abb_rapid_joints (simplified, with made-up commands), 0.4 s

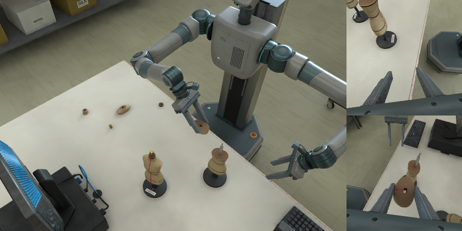R joints 82 10 -60 91 -88 82 -16, 590 156 1000, -4 61 -79, 100 7 0, 53. L joints 80 89 -85 101 -59 72 -70, 487 489 852, 13 -54 -83, -97 -24 0, 67. Torso joints 585. Base. Camera 1288 579 2048, -49 -41 -77, -65 76 0
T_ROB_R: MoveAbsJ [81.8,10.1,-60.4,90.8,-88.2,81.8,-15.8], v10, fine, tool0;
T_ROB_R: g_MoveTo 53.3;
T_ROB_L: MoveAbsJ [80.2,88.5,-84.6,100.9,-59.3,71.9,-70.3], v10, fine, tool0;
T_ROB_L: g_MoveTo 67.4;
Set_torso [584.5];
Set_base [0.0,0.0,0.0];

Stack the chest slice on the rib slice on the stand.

T_ROB_R: MoveAbsJ [88.6,0.7,-60.1,82.2,-87.4,82.5,-13.2], v300, fine, tool0;
T_ROB_R: g_MoveTo 42.0;
T_ROB_L: MoveAbsJ [80.2,88.5,-84.5,101.0,-59.3,71.9,-70.2], v10, fine, tool0;
Set_base [0.0,-0.2,0.0];
